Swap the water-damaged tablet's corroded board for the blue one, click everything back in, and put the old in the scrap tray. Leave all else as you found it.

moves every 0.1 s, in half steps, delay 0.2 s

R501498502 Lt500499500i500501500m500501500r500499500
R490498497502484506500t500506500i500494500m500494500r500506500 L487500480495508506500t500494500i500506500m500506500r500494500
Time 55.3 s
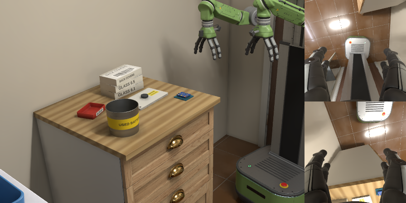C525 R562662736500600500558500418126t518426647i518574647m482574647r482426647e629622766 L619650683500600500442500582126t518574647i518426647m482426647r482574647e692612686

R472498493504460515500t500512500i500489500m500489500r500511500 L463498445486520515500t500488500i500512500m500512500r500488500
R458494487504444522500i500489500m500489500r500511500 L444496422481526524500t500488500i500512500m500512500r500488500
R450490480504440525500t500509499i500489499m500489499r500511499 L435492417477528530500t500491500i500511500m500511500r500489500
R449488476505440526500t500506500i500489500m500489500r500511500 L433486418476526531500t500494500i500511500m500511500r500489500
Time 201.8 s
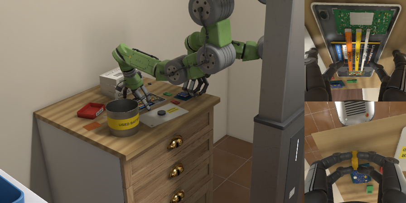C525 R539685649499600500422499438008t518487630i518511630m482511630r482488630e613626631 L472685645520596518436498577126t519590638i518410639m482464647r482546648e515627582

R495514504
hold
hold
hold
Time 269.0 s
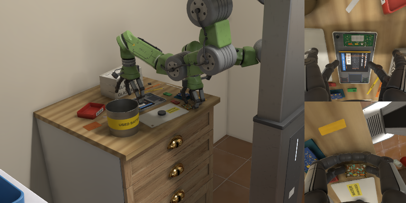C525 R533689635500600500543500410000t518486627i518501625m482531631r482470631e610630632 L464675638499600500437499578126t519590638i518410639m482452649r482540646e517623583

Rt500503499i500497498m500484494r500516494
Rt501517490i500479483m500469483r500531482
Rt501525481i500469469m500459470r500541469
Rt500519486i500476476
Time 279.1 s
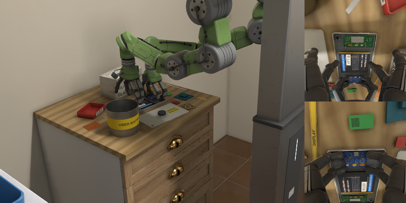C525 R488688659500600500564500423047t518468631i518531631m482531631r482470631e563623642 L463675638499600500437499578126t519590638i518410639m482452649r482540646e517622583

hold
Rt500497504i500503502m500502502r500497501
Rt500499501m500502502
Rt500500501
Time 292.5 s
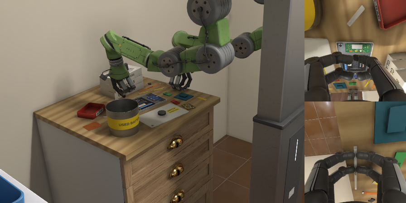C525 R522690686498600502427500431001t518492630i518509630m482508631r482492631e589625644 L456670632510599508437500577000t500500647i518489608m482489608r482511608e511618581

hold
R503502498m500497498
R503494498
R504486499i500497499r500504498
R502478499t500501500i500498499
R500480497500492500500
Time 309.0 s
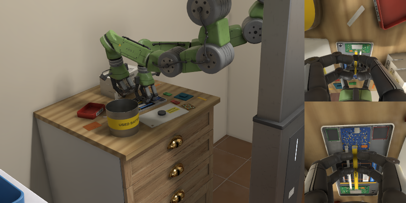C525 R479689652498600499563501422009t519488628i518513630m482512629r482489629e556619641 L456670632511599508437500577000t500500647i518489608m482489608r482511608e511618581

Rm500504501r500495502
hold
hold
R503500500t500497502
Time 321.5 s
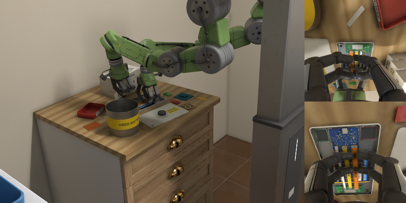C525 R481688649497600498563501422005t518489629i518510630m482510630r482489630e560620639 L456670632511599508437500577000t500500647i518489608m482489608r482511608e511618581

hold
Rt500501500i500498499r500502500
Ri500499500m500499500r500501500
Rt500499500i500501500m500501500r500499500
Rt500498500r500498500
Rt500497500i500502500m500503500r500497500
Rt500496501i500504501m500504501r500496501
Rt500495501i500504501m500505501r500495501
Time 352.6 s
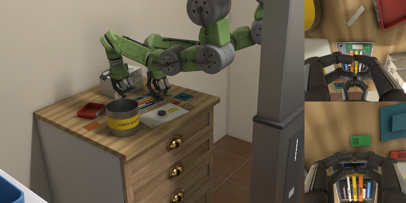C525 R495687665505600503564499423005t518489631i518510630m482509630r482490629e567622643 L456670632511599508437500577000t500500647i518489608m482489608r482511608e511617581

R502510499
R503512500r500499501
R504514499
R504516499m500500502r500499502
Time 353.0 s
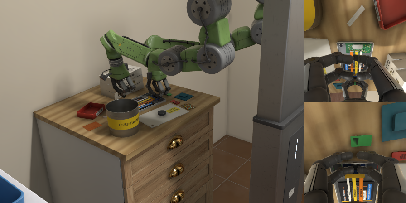C525 R494688665504600503564500423007t518489631i518511631m482511629r482490629e566623643 L456670632510599508437500578000t500500647i518489608m482489608r482511608e511617581

R504518499
R504516499m500500503r500498503
R504508499
R504498499m500500504r500498504
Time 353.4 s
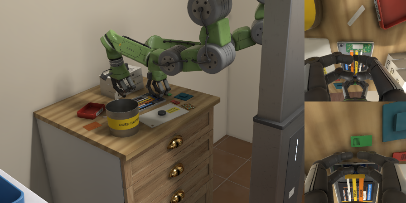C525 R494688665503600503564500423007t518489631i518511631m482511629r482490629e567623643 L456670632510599508437500578000t500500647i518489608m482489608r482511608e511617581

R504488499
R503480500m500501503r500498503
R504472499m500501501r500499501
R504468499m500500499r500501499
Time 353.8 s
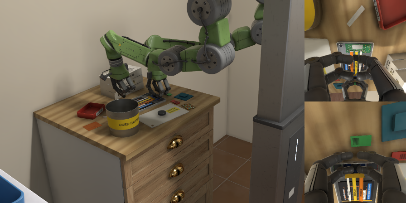C525 R494686665505600503564499423007t518489631i518511631m482511633r482488632e567622643 L456670632511599508437500577000t500500647i518489608m482489608r482511608e511617581

R503478498m500500498r500501498
hold
hold
hold
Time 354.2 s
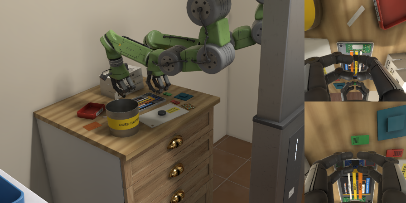C525 R495682665505600503564499423007t518489631i518511631m482511631r482489631e567621643 L456670632510599508437500577000t500500647i518489608m482489608r482511608e511617581

Rt500498502i500502502m500502502r500498502
R503498500t500485512i500515512m500515512r500485512
Rt500467517i500538518m500538518r500462518
Rt500449513i500552514m500552514r500448514
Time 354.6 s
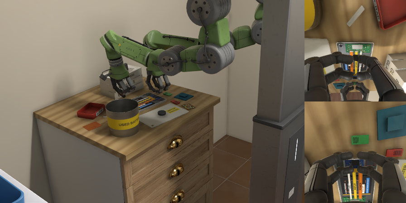C525 R495682665505600503564499423009t518488632i518512632m482512632r482488632e567621643 L456670632511599508437500577000t500500647i518489608m482489608r482511608e511617581

Rt500454505i500548505m500548505r500452505
Rt500468499i500531498m500531498r500469498
hold
hold
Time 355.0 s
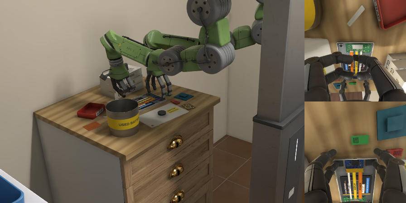C525 R495682665505600503564499423114t519435648i518565649m482565649r482435649e567621643 L456670632510599508437500577000t500500647i518489608m482489608r482511608e511617581

hold
R503496500500506500500t500510500i500494500m500495500r500505500
R504494499501514502500t500513500i500488500m500489500r500511500
R504494499500520503500i500488500m500489500r500512500
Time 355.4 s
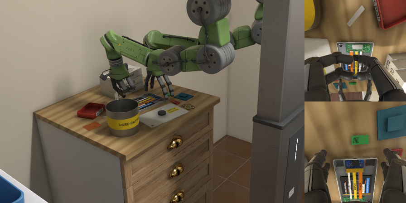C525 R495682665505600503563499423126t519426647i518573647m482573647r482427647e567620643 L456670632511599508437500577000t500500647i518489608m482489608r482511608e511617581

R506498501498520501500t500508499i500489499m500490499r500511499
R506498501500520500500t500505500i500489500m500490500r500511500
R507498502500520500500t500505500i500488500m500489500r500511500
R507498502500520500500t500505500i500487500m500489500r500512500
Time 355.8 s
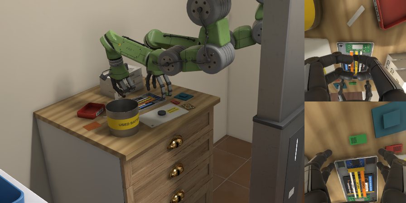C525 R495681665504600502551500414099t519442647i518557646m482559647r482443647e567620643 L456670632511599508437500577000t500500647i518489608m482489608r482511608e511617581

R510498503501520502500t500506500i500488500m500489500r500512500
R510498503501522502500t500507500i500488500m500489500r500512500
R510498503500522500500t500508500i500488500m500489500r500512500
R510500503500520500500t500509500i500488500m500489500r500512500
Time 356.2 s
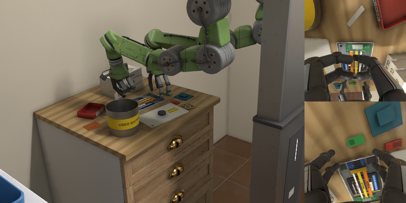C525 R496681666504600502538501407078t519448647i518543647m482546647r482456647e568620643 L456670632511599508437500577000t500500647i518489608m482489608r482511608e511617581

R510500503500520500500t500509500i500488500m500488500r500512500
R508498501501520502500t500509500i500488500m500488500r500512500
R508498501501520502500t500510500i500488500m500488500r500512500
R508498501500520500500t500512500i500488500m500487500r500512500
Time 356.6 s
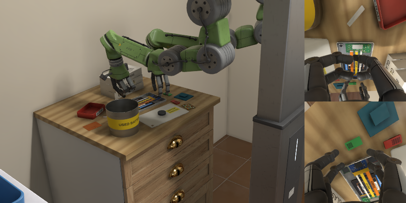C525 R498681666504600502523501403054t519459647i518529647m482533647r482470647e570619643 L456670632511599508437500577000t500500647i518489608m482489608r482511608e511617581

R507498502500520500500t500512500i500495500m500487500r500505500
R507498502500520500500t500513500i500495500m500494500r500506500
R507500502500520500500t500513500i500497500m500495500r500504500
R507500502501520502500t500506498i500490497m500491497r500511497
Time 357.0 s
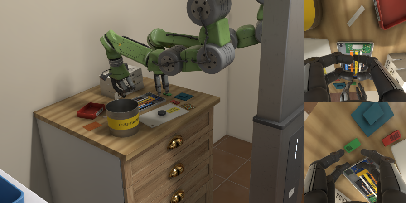C525 R499681667504600501509501400030t519473647i518519647m482519647r482480647e570619643 L456670632511599508437500577000t500500647i518489608m482489608r482511608e511617581

R507498502501520502500t500520491i500470485m500469485r500531485
R508498501501522502500t500502499i500498499m500497499r500502499
R508500501500522500500t500515495i500485493m500484493r500515493
R508500501500520500500t500495504i500515507m500511504r500489505
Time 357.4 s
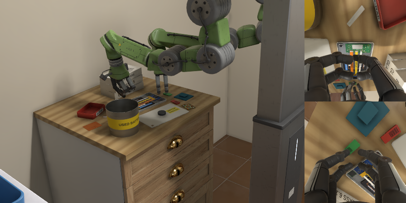C525 R500681667504600501496502400000t519488643i518503640m482506642r482495642e572619643 L456670632511599508437500577000t500500647i518489608m482489608r482511608e511617581

R506498501498520501500r500491504
R506498501500520503500
R507498502501520502500
R508500501500520500500r500498500
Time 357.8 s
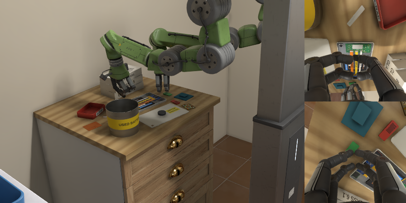C525 R501681667503600500481501402012t519485646i518513646m482513646r482487646e573618643 L456670632511599508437500577000t500500647i518489608m482489608r482511608e511617581

R507498502500520500500
R507498502500520503500
R507498502500520503500
R508500501500522500500
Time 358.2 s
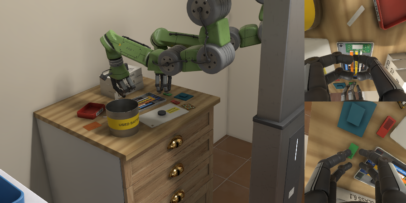C525 R502681668503600500467501406016t519484647i518516647m482517646r482484647e574618643 L456670632511599508437500577000t500500647i518489608m482489608r482511608e511617581

R508500501500522500500
R508500501501520502500
R507498502501520502500
R507498502500520500500
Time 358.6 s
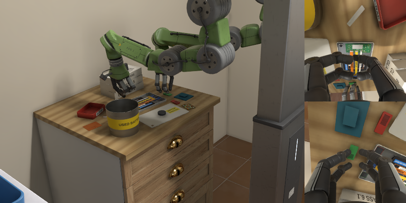C525 R503681668502600500453501412016t519484647i518516647m482517646r482484647e575618643 L456670632511599508437500577000t500500647i518489608m482489608r482511608e511617581

R507498502498520501500
R508500501500520503500
R508498501501520502500
R507500500500520500500
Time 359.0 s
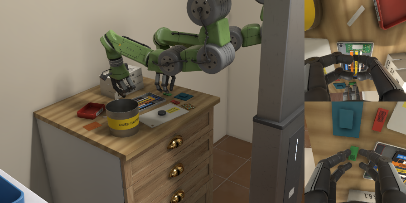C525 R504681669501600499441500419016t519484647i518516647m482517646r482484647e576617643 L456670632511599508437500577000t500500647i518489608m482489608r482511608e511617581

R506498501500520500500
R507498502500522503500
R507498502500520503500
R506500501500512500500
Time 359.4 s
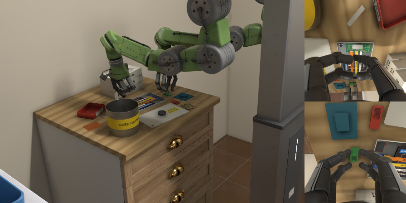C525 R505681669501600500430500429016t519484647i518516647m482517646r482484647e578617643 L456670632511599508437500577000t500500647i518489608m482489608r482511608e511617581

hold
hold
hold
R502508499
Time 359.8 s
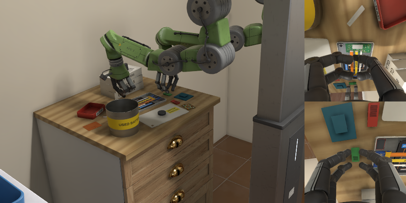C525 R505681670500600500424500435016t519484647i518516647m482517646r482484647e578617643 L456670632511599508437500577000t500500647i518489608m482489608r482511608e511617581

R502514496
R502516496501500502500
R502510499
R503508500
R503506500
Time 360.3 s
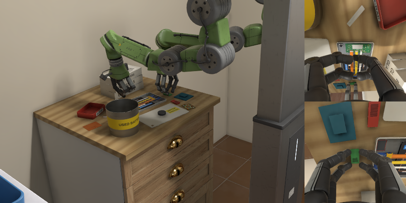C525 R505684669500600500424500434016t519484647i518516647m482517646r482484647e578618643 L456670632511599508437500577000t500500647i518489608m482489608r482511608e511617581

hold
hold
R502500499
hold
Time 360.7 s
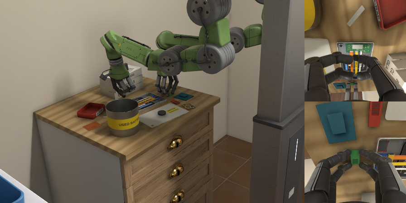C525 R505685669500600500424500434016t519484647i518516647m482517646r482484646e578619643 L456670632511599508437500577000t500500647i518489608m482489608r482511608e511617581

Rt500503500i500497500m500498500r500503500
Rt500501500i500495500m500496500r500505500
Ri500494500r500500501
Rt500503499i500495498m500497499r500504499
Rt500507497i500492496m500493497r500509496
Ri500492496m500493497r500509496
Rt500505498i500493497m500493497r500508496
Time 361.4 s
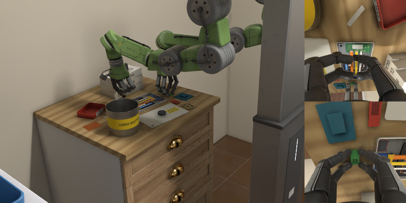C525 R505685669499600500424500434009t519487646i518511646m482514646r482486646e578618643 L456670632511599508437500577000t500500647i518489608m482489608r482511608e511617581

R504496499t500505499i500492497m500492497r500508497
R504488499t500506498i500491496m500491496r500510496
R502480499t500507498i500489496m500489496r500511496
R494478499t500508497i500488495m500488495r500513495
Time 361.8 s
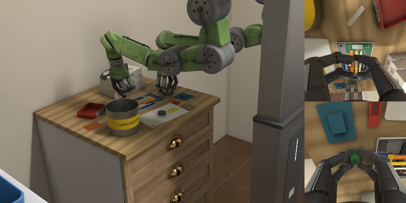C525 R505684669500600500424500434007t519488646i518511646m482513646r482487646e578618643 L456670632511599508437500577000t500500647i518489608m482489608r482511608e511617581

R465482496t500509496i500487494m500487494r500514494
R428488494500502500500i500486494m500486494r500515494
R405494494t500510496i500484493m500485494r500517493
R407498493500504500500t500511495i500483492m500483493r500518492
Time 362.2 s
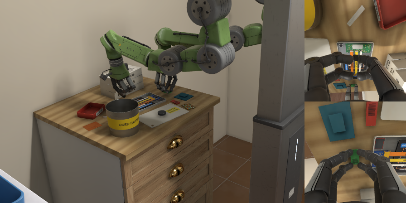C525 R500681669500600500424500435007t519488646i518511646m482513646r482487646e571615644 L456670632510599508437500577000t500500647i518489608m482489608r482511608e511617581

R439498496
R478496497
hold
hold
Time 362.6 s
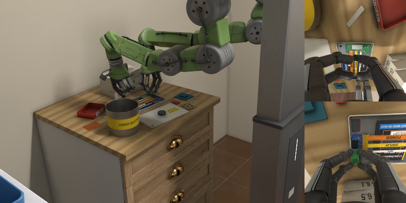C525 R484681668501600500423500436007t519489646i518511646m482512646r482487646e559611646 L455671632511599508437500578000t500500647i518489608m482489608r482511608e511617581

hold
hold
R501504502
R501508502
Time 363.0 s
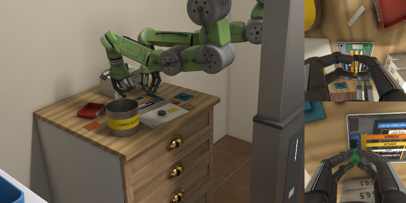C525 R485680668500600500423500436007t519489646i518511646m482512646r482487646e559612646 L456670632510599508437500577000t500500647i518489608m482489608r482511608e511617581

R502508503500502500500
R504508502
R504506499
R504506499
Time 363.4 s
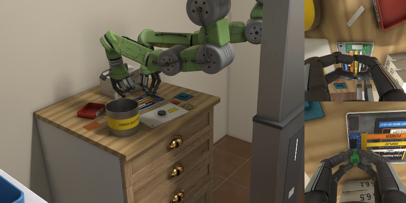C525 R485682668500600500422500437007t519489646i518511646m482512646r482487646e559612647 L456670632511599508437500577000t500500647i518489608m482489608r482511608e511617581

R502506499
R500506500
hold
hold
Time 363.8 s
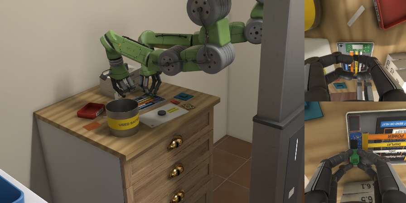C525 R485684668500600500422500437007t519489646i518511646m482512646r482487646e559613647 L456670632510599508437500577000t500500647i518489608m482489608r482511608e511617581

R504502499
hold
Rm500483492
Rt500507496i500488494m500488494r500513494
Rt500500499i500498498m500497498r500504498
Rt500495501i500505500m500504500r500497500
Rt500494501i500506501m500505501r500496500
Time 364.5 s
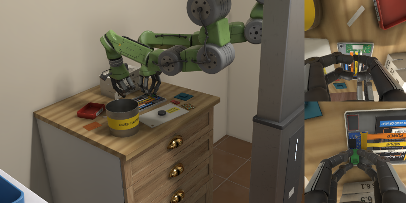C525 R485684668500600500422500437007t519489645i518511646m482512646r482487646e559613647 L456670632511599508437500577000t500500647i518489608m482489608r482511608e511617581

Rt500493502i500507502m500506502r500495501
Rt499494501i500503501r500495501
Rt499494502i500503501m500501500
Rt499494502i500504501
